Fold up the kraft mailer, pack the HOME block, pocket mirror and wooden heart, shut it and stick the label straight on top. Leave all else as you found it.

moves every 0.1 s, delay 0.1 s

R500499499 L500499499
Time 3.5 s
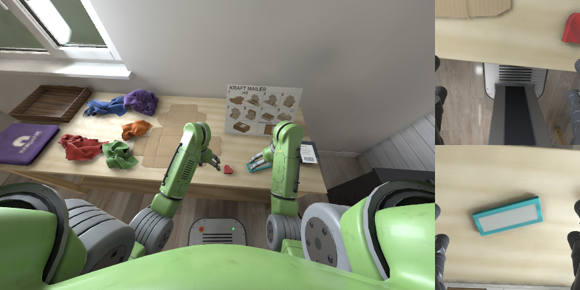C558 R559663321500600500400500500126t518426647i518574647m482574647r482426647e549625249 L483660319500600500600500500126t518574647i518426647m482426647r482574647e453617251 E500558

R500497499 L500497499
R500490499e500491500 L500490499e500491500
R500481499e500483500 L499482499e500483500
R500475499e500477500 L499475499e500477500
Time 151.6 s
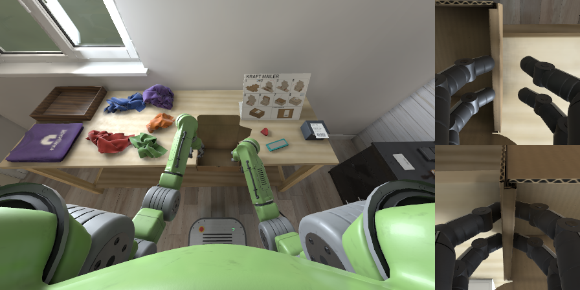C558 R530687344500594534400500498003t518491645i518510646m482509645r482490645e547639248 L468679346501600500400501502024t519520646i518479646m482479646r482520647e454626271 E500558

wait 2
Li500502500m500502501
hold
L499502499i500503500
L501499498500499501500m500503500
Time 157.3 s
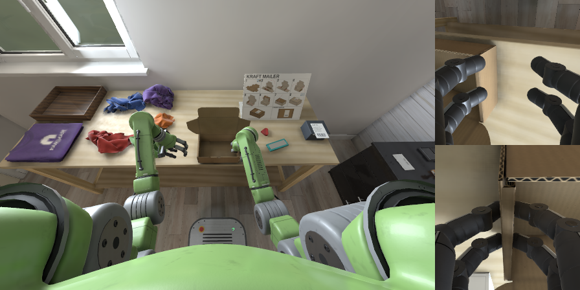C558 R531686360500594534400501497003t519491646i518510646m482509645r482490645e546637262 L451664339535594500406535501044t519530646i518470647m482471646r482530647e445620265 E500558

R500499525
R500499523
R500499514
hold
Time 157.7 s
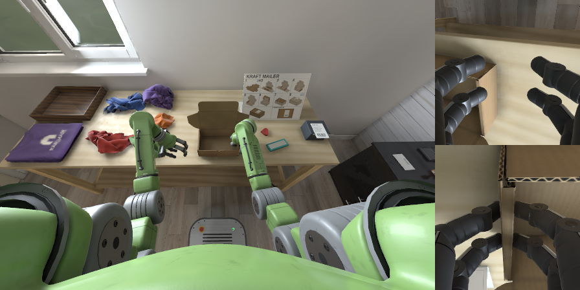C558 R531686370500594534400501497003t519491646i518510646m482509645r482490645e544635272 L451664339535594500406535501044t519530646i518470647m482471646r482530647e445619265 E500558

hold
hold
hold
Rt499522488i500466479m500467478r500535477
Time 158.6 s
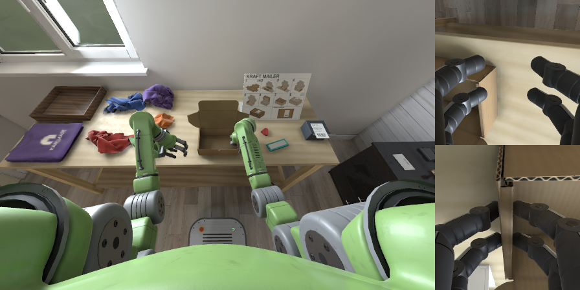C558 R531686370500594534400501499007t519488646i518511647m482511646r482488646e543634273 L451664339535594500406535501044t519530646i518470647m482471646r482530647e445619265 E500558

R501469498493500500500t500495500i500506500m500505500r500495500
R502469498492500500500t500490500i500511500m500510500r500490501
R502468498491500500500i500509501r500492501
R502470499492500500500m500506501
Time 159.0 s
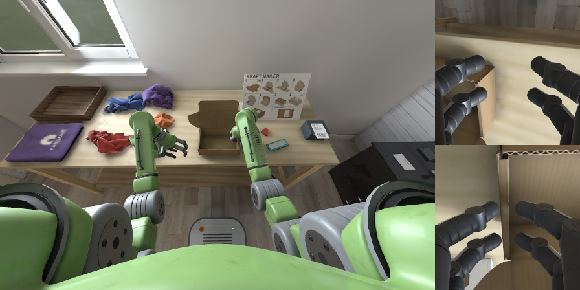C558 R531674369500597525400500500018t519483646i518517646m482516646r482484646e543629279 L451664339535594500406535501044t519530646i518470647m482471646r482530647e445619265 E500558

R501481499495500500500t500499501
hold
Rr500499500
hold
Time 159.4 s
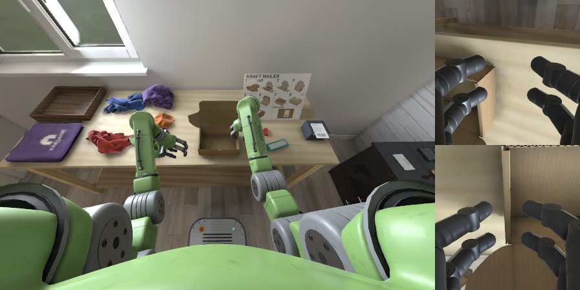C558 R531666369501598518400500500028t519478647i518522647m482522647r482479646e542624284 L451664339535594500406535501044t519530646i518470647m482471646r482530647e445619265 E500558

L499499503501502501500t500503500i500497500m500497500r500503500
L492497522506511504500t500509500i500491500m500491500r500508500
L486494543512520508500t500514500i500486500m500486500r500514500
L482492555515524509500t500516500i500483500m500483500r500517500
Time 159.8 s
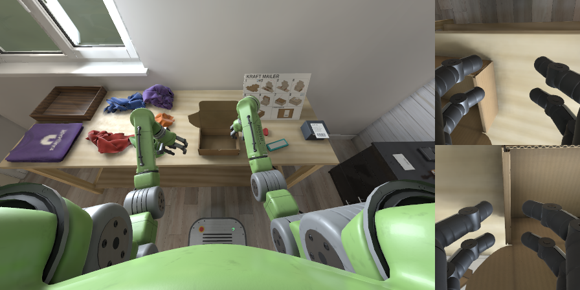C558 R531666369501598518400501500028t519478647i518522647m482522647r482478646e542624284 L449663346531595502406531513054t519536646i518465647m482466646r482535647e444620269 E500558

L481491556517525508500t500512500m500487500
L481491555518525506500
L481491554519525505500
L480490554520525503500
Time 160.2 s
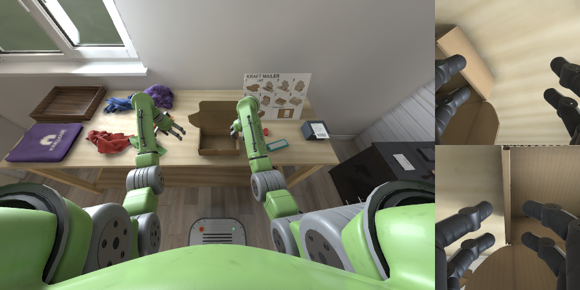C558 R531667369501598518400501500028t519478647i518522647m482522647r482478646e542624283 L441660370525596513416515551082t519550646i518451647m482451647r482549647e441619286 E500558

L480491553520525501500i500499500r500501500
L480491553519524500500
L480492551518523499500
L482493548517521497500
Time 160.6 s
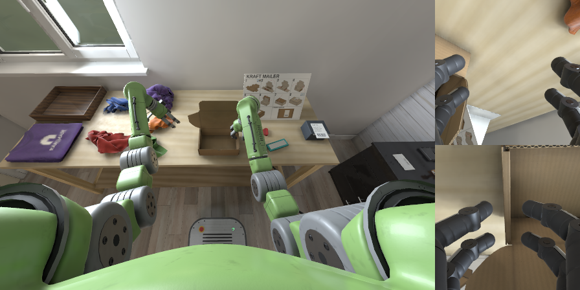C558 R531666369501598518400501500028t519478647i518522647m482522647r482478646e542624283 L433657394533591527440498580084t519550646i518450647m482450647r482550647e434613301 E500558

L484494541515518497500
L490494524510511498500
L496496507
hold
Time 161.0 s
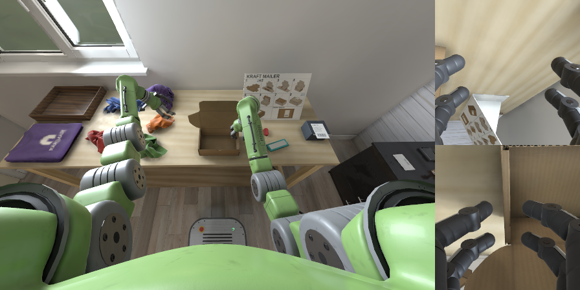C558 R531667368501598518400501500028t519478647i518522647m482522647r482478646e543624283 L428655408544584532459487590084t519550646i518450647m482450647r482550647e426598313 E500558

hold
hold
hold
hold
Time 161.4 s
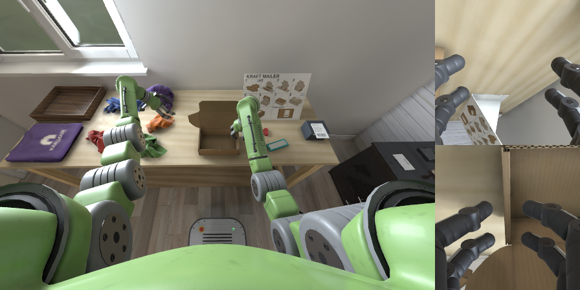C558 R531666369501598518400501500028t519478647i518522647m482522647r482478646e542624283 L428655408543584533458485590084t519550646i518450647m482450647r482550647e426599314 E500558

L502498498
L502498498501500500500
hold
L501499497
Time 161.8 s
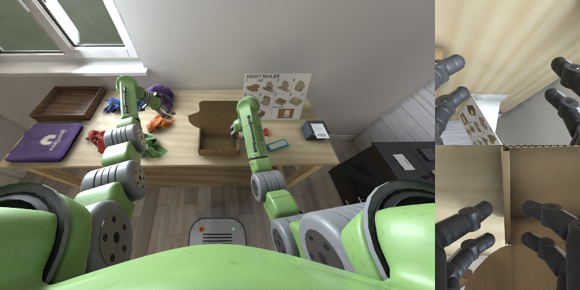C558 R531667369501598518400501500028t519478647i518522647m482522647r482478646e543624283 L428655408543584534458485590084t519550646i518450647m482450647r482550647e426599313 E500558

hold
E493500
E472498
E440496
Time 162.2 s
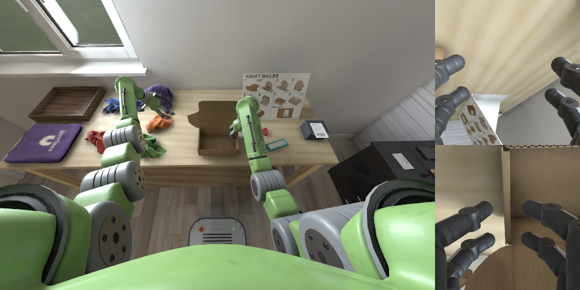C558 R529666369500598518400501499028t519478647i518522647m482522647r482478646e542624284 L425655407543584535457485589084t519550646i518450647m482450647r482550647e425600312 E499558

E406494
E378493
E361492
E356492
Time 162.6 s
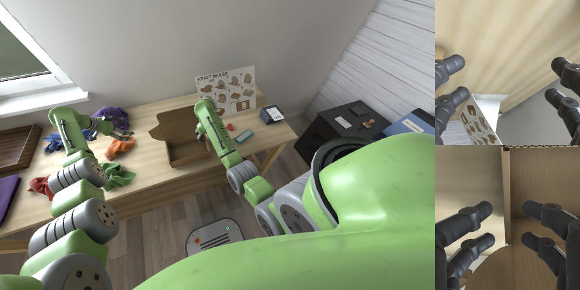C557 R474667370493598516408501460028t519478647i518522647m482522647r482478646e518624296 L364655365526584548426485566084t519550646i518450647m482450647r482550647e400600277 E476557

E364492
E385494
E416495
E451497
